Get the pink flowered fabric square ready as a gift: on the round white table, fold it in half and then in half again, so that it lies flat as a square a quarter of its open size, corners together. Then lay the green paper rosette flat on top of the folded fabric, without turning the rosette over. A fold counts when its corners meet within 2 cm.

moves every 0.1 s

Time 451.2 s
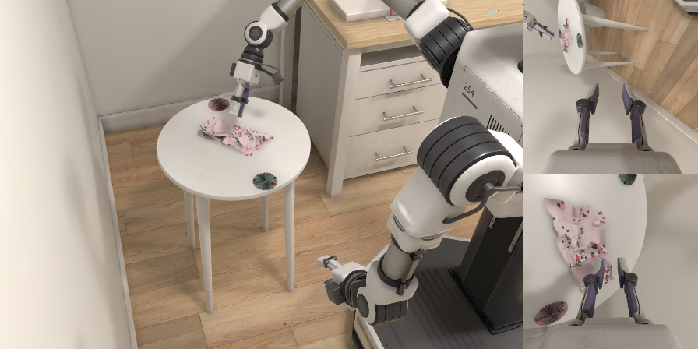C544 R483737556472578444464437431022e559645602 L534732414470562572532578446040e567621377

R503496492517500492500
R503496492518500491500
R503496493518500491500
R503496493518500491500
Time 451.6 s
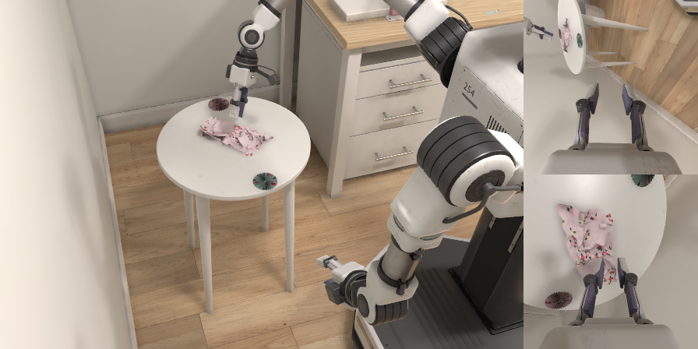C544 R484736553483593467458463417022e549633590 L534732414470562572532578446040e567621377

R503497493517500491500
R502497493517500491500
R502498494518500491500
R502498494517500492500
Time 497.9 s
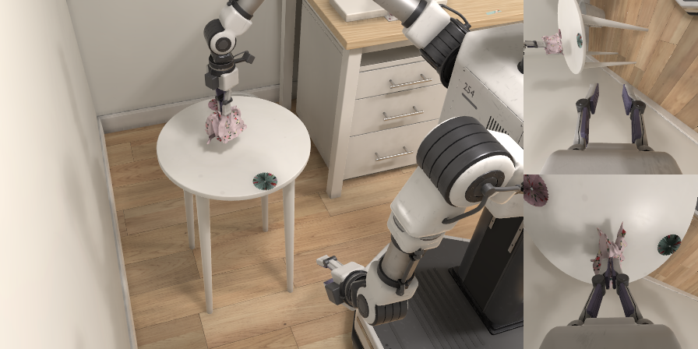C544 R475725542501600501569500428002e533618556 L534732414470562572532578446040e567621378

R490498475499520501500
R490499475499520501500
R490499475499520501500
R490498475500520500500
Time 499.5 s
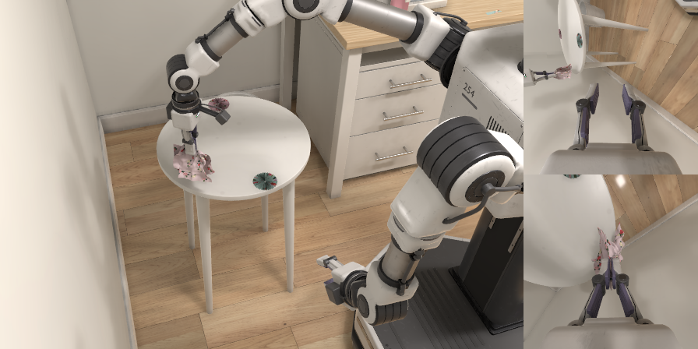C544 R457726504500600500471500404002e522628516 L534732414470562572532578446040e567621378

R488508473500515500500
R490512476499511501500
R493518483499506501500
R495521489499503501500
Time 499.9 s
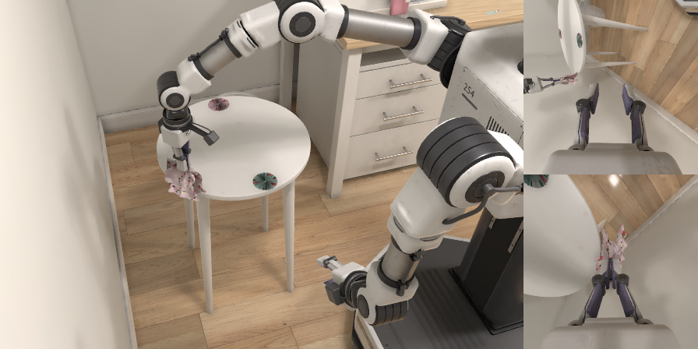C544 R452732494500600500455500411002e520637509 L534732413470562572532578446040e567621378

R498522495499501501500
R500522499498500501500
R503520503497500502500
R503518504496500503500
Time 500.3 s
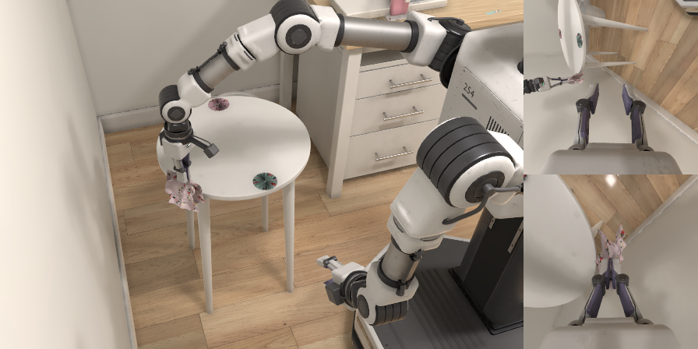C544 R452740493499600498454498411002e518644509 L534732413470562572532578446040e567621378

R503510503
R502504501
R501499500
hold
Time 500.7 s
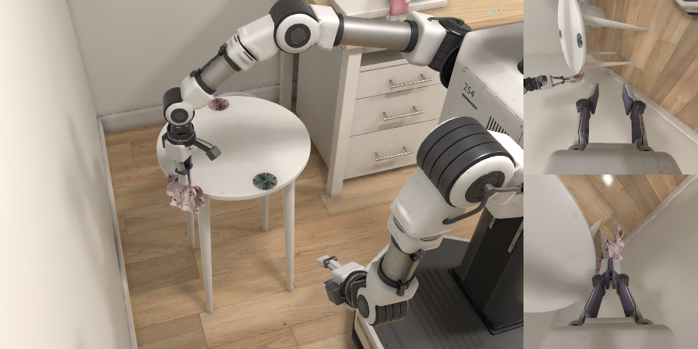C544 R452743494498600496455495411002e518644510 L534732413470562572532578446040e567621378

hold
hold
hold
hold
R503502504494500503500
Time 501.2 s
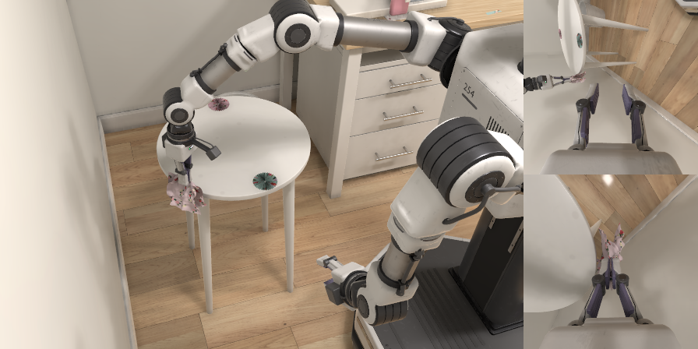C544 R452743494497600495455495411002e518644510 L534732413470562572532578446040e567621378

R505506509488500505500
R507507513485500507500
R508505513485500508500
R508503513484500508500
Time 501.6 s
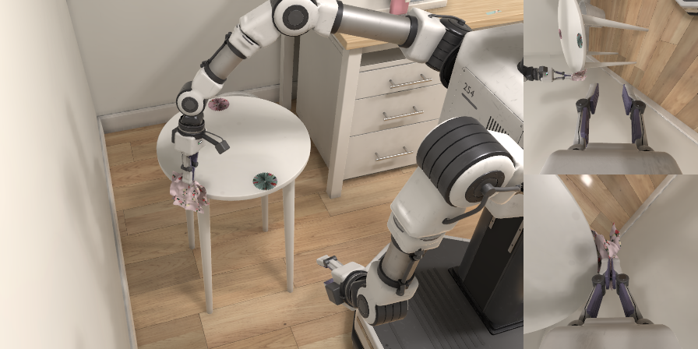C544 R454745498489597478456476414002e518639519 L534732414470562572531578446040e567621378

R508501514484500508500
R508501515483500509500
R508500515483500509500
R508500515483500508500
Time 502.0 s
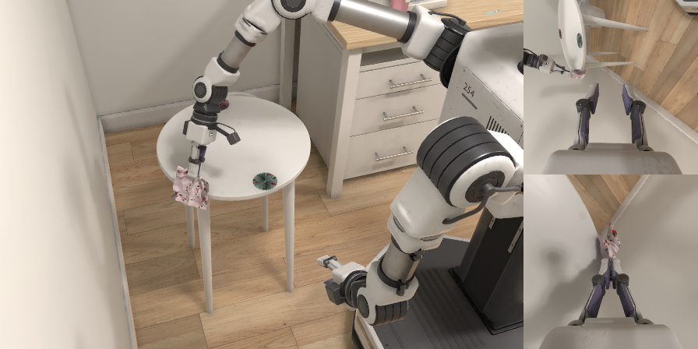C544 R457746504477586455460450423002e519637533 L534732414470562572531578446040e567621378

R508500515484500508500
R509501515485500508500
R509501515487500507500
R509501516488500506500
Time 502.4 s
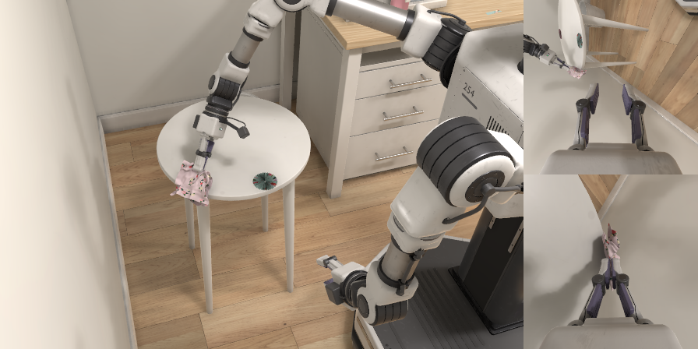C544 R460747511469573440466432435002e521640547 L534732414470562572532578446040e567621378

R509500516490500506500
R509500516491500505500
R509500516492499504500
R509500516493499504500
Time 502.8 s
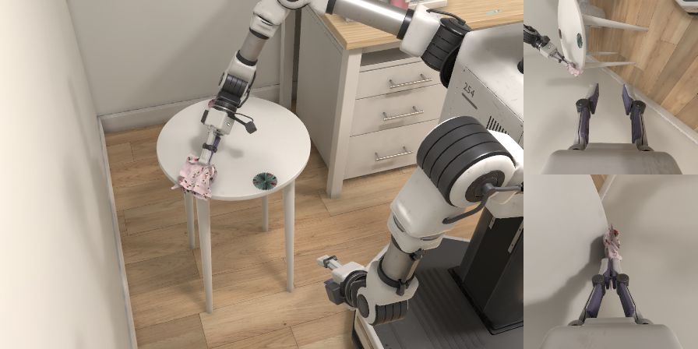C544 R463747516465564432470424443002e523644557 L534732414470562572532578446040e567621378

R510501516494500504500
R510501516494500503500
R510501517494500502500
R510502517495500502500
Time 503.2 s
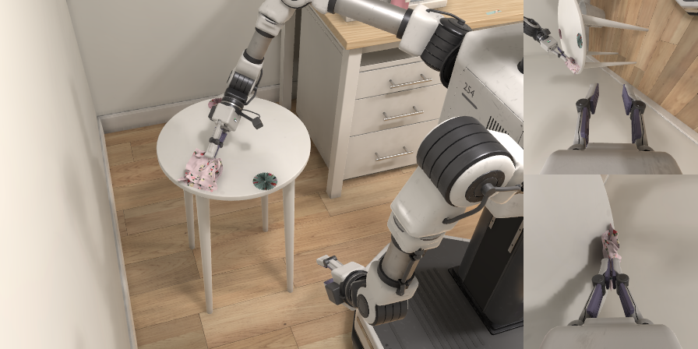C544 R467748524463556426474417450002e525648565 L534732414470562572532578446040e567621377

R510502517496500502500
R510503517497500502500
R509504517497500502500
R510504517497500502500
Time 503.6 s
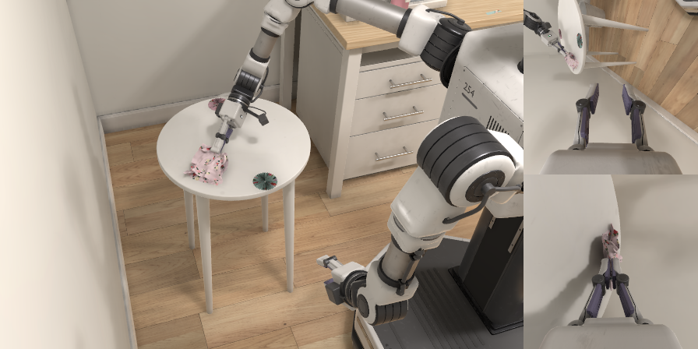C544 R471750531461552424476414454002e528651572 L534732414470562572532578446040e567621377

R510504518497500501500
R510503518498500501500
R510504518
R511504518499500501500
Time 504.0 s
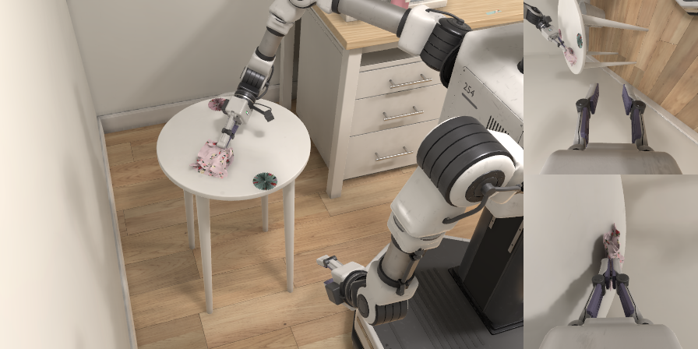C544 R474752538461549422478413456002e531654578 L534732414470562572532578446040e567621377

R511504518
R511504519499500501500
R510504519
R510503518499500500500
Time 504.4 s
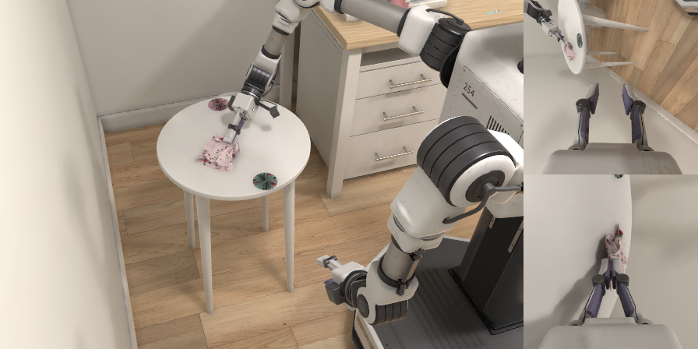C544 R478754546460548422478412458002e535657583 L534732414470562572532578446040e567621377

R510503518
R510503518
R510503518
R511502517
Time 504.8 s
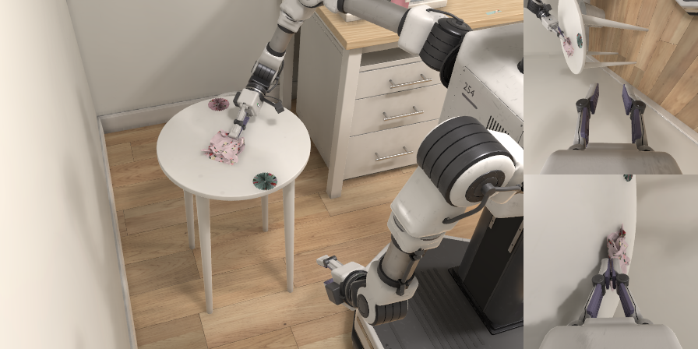C544 R481756552460547421478412458002e539660588 L534732414470562572532578446040e567621377

R510501517
R509501516
R507501513
R505500508
